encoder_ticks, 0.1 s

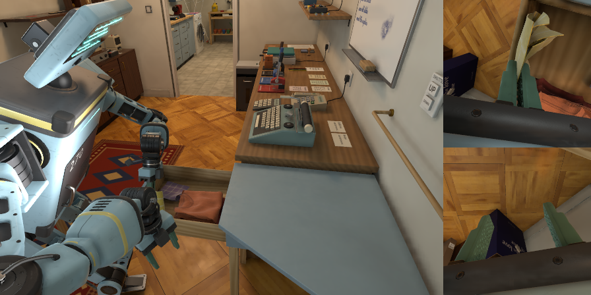R joints 115 63 -110 134 62 -74 -59, 386 -269 810, 17 -4 -98, 69 72 9, 66. L joints 67 32 -74 129 56 -81 -108, 285 19 768, -11 -40 -91, 22 88 -41, 4. Torso joints 394. Base. Camera 546 -725 1459, 3 84 -55, 100 -5 -4
3355,2765,791,3576,2753,1203,1375,66,2815,2409,1208,3519,2690,1122,818,4,394,0,0,2048

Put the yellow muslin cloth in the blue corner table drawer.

3355,2765,791,3576,2753,1202,1375,66,2802,2419,1202,3505,2680,1147,798,0,394,0,0,2048
